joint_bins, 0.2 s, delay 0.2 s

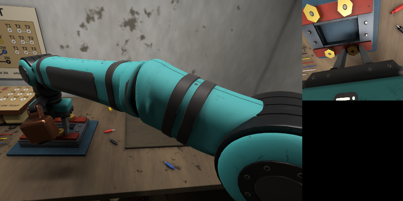R joints -63 25 73 -1 81 -131, 451 751 78, 1 0 -100, 24 -97 0, 40. Camera 53 405 465, 87 6 -48, 11 -99 7

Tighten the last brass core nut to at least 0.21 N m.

128 128 128 128 128 127 0
